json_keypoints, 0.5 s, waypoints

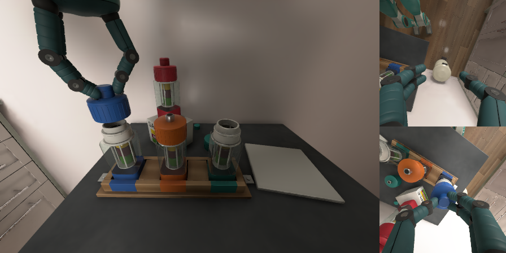R 429 9 215, 0 0 -100, -18 98 1, 14, tips 0 -16 145, 12 16 146, -12 15 146. L 376 261 230, -7 4 -100, 15 99 3, 65, tips 0 41 145, 12 -40 147, -12 -40 147. Base. Head -22 30. Camera 192 -35 259, 80 -33 -50, -38 -92 0
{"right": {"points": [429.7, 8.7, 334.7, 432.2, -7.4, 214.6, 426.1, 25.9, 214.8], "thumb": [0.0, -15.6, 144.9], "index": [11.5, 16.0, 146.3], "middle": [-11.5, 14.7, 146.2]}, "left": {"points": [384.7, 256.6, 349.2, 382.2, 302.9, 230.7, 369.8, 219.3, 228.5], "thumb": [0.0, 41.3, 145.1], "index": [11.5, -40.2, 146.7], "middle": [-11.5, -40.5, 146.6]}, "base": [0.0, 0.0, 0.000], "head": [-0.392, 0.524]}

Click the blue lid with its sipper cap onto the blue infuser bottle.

{"right": {"points": [427.4, 9.7, 320.7, 428.7, 0.3, 200.7, 425.1, 20.2, 200.8], "thumb": [0.0, -5.9, 140.8], "index": [11.5, 7.8, 143.7], "middle": [-11.5, 6.9, 143.0]}, "left": {"points": [384.7, 256.7, 349.2, 382.3, 303.5, 230.7, 369.7, 218.8, 228.4], "thumb": [0.0, 42.1, 145.1], "index": [11.5, -40.6, 146.7], "middle": [-11.5, -40.8, 146.6]}, "base": [0.0, -0.1, 0.000], "head": [-0.390, 0.525]}
